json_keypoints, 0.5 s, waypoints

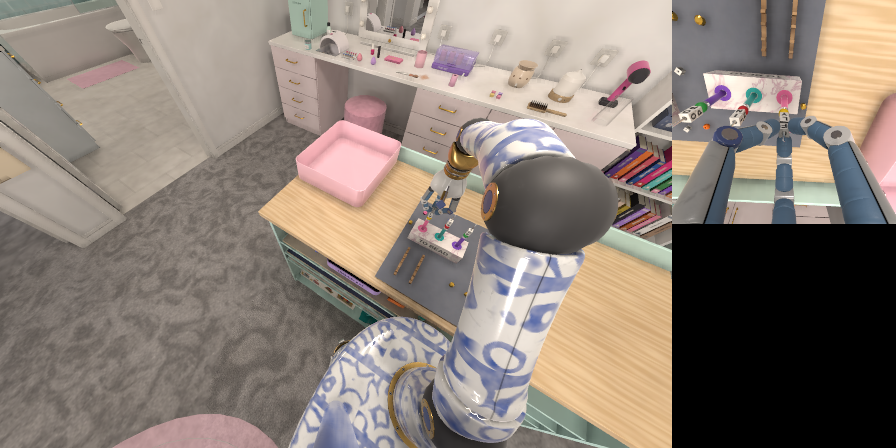R 524 172 171, 2 -1 -100, 45 89 0, 10, tips 0 -13 146, 13 6 146, -10 6 146. Base. Camera 0 190 716, 47 31 -83, 55 -83 0
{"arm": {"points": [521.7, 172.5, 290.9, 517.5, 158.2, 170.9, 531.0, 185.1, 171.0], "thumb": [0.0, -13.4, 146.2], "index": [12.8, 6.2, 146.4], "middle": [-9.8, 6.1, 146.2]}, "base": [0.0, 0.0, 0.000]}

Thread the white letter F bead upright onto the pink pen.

{"arm": {"points": [521.4, 172.5, 286.2, 519.6, 162.7, 166.2, 528.6, 180.6, 166.3], "thumb": [0.0, -7.8, 143.5], "index": [5.8, 2.2, 143.3], "middle": [-5.7, 3.0, 144.2]}, "base": [0.0, -0.1, 0.000]}
